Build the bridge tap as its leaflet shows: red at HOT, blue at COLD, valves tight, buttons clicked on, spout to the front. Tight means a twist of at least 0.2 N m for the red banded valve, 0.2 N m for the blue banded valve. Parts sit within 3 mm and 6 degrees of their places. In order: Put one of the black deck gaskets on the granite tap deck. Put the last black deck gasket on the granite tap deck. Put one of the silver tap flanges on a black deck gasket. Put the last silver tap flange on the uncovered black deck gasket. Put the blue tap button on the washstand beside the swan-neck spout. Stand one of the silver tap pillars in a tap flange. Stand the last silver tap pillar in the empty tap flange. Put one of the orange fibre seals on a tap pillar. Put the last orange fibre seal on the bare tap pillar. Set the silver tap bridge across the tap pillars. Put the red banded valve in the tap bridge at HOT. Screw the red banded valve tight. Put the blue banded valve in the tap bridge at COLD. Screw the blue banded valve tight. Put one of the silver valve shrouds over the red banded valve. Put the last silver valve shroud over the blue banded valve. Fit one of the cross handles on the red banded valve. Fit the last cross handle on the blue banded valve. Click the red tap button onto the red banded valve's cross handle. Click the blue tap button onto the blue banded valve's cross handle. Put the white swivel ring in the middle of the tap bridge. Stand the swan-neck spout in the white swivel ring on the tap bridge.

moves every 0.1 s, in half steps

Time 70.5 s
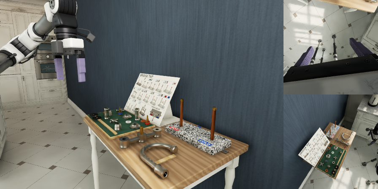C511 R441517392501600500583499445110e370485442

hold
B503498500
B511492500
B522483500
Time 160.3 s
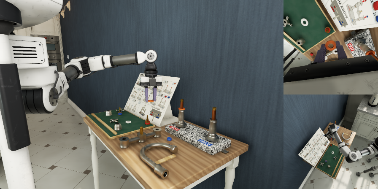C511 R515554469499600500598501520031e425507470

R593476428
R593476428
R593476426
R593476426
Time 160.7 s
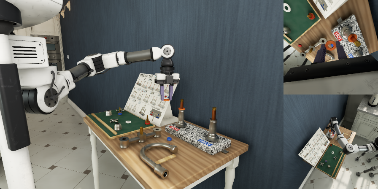C511 R534549454499600500598501520031e445503465

R593476426
R591476426
R591476426
R593476426
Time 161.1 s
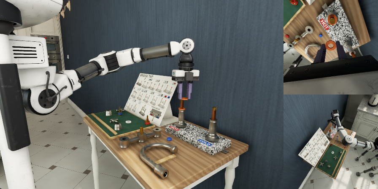C511 R552544439499600500598501520031e465501455

R593478426
R591480426
R586484431
R568496445
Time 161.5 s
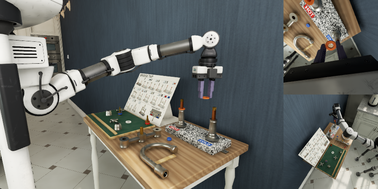C511 R570540424499600500598501520031e483500438

R546506464
R522508485
R507504496
hold
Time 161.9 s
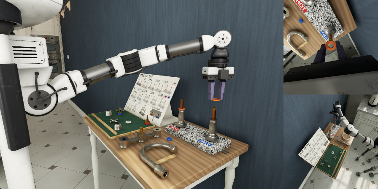C511 R576541419500600500598500520031e489501431

hold
R498514500
R498528500
R498538502500500498500
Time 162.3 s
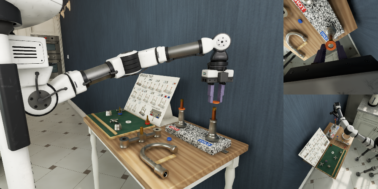C511 R576545419500600501598500520031e488502432

R498538502
R498534500
R500532500
R500546500
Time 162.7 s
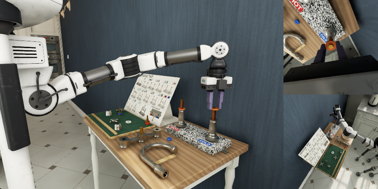C511 R576552419501600500598499520031e487506435

R500560500
R500556500
R500538500500500500514
R500518502
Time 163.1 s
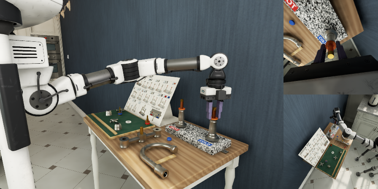C511 R576562419500600500598500520031e487510437

hold
hold
hold
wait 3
R500482498
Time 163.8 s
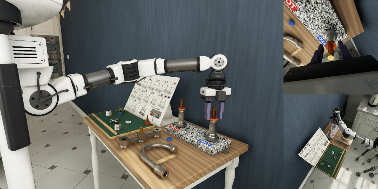C511 R576562419501600500598499520045e487511437

R500460498
R494426499500502500500
R484408501500506500515
R458418506500518500500
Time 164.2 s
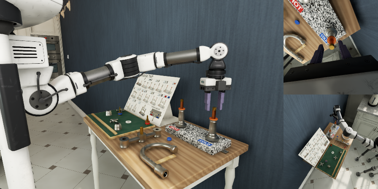C511 R575549419501600500598499518045e486505436

R435446509500530500500
R419486514500536502500
R413514514500540502500
R411532514500540502500
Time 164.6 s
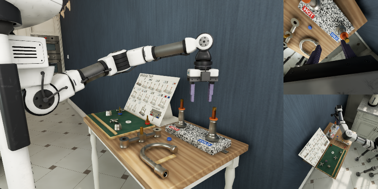C511 R560544421501600501600499495060e474501447

R409538514498540500500
R409540514498540500500
R409540514498542502500
R411540514500542502500
